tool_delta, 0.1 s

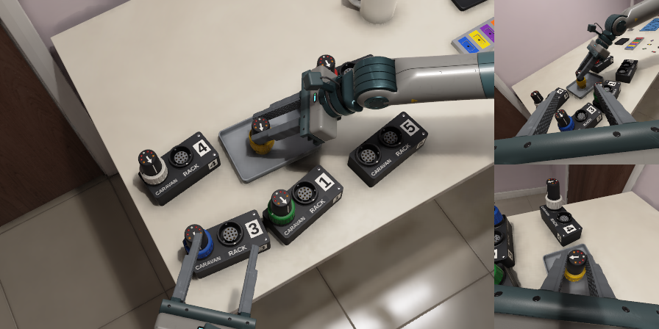R -35 1007 541, -76 65 5, 7 -1 100, 35. L -86 865 259, 14 37 92, 97 12 -20, 76. Camera 1095, -6 91 42, 100 6 0

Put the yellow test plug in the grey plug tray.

R498500502500500500465 L500500500
